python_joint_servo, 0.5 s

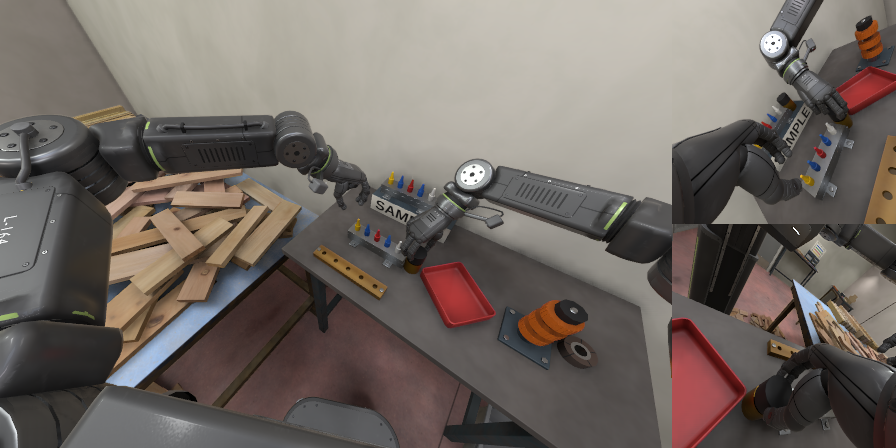R joints 92 40 -104 86 131 -73 -87, 485 -126 71, 0 0 -100, -54 84 0, 37, tips 13 14 104, 20 63 105, 5 63 105, -8 33 51, -17 33 47. L joints 104 42 -101 108 91 -44 13, 519 46 173, 5 -7 -100, -56 82 -8, 27, tips 13 -19 104, 20 -59 105, 6 -59 105, -8 -34 56, -18 -33 50. Torso joints 705. Base. Camera 133 14 515, 67 12 -73, 17 -98 0
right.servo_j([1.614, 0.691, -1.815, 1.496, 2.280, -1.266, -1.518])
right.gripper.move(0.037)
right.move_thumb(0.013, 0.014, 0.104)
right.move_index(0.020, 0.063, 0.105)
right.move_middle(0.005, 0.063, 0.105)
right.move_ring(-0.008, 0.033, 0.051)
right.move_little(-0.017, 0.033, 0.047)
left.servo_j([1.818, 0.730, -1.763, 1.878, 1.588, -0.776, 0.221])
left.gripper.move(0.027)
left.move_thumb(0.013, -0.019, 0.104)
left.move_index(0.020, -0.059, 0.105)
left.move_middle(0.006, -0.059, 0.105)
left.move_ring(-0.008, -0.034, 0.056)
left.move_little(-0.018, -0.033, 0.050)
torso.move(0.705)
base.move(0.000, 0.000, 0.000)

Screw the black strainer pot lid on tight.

right.servo_j([1.850, 0.874, -2.117, 1.915, 1.842, -0.586, -0.330])
right.gripper.move(0.021)
right.move_thumb(0.014, 0.032, 0.100)
right.move_index(0.019, 0.053, 0.103)
right.move_middle(0.005, 0.053, 0.102)
right.move_ring(-0.008, 0.034, 0.048)
right.move_little(-0.018, 0.034, 0.044)
left.servo_j([1.815, 0.728, -1.764, 1.874, 1.588, -0.774, 0.218])
left.move_little(-0.017, -0.033, 0.049)
